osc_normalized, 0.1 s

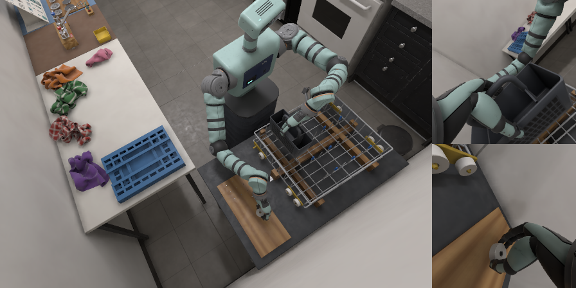R 602 -409 924, -4 -29 -96, 99 -11 0, 31, tips 13 17 104, 20 60 105, 5 61 105. L 439 -118 1170, 0 0 -100, 11 99 0, 70, tips 13 2 105, 20 -81 105, 6 -81 106. Base. Camera 714 -620 2101, -41 20 -89, 60 79 -10

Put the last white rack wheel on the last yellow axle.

[-0.080, 0.040, 0.034, 0.116, -0.005, -0.010, 0.61, -0.006, 0.006, 0.000, 0.005, -0.007, 0.001, 0.001, -0.008, -0.001, 0.000, 0.000, 0.000, 0.000, 0.000, 0.000, -0.37, 0.000, 0.000, 0.000, 0.000, 0.000, 0.000, 0.000, 0.000, 0.000, 0.000, 0.000, 0.000]
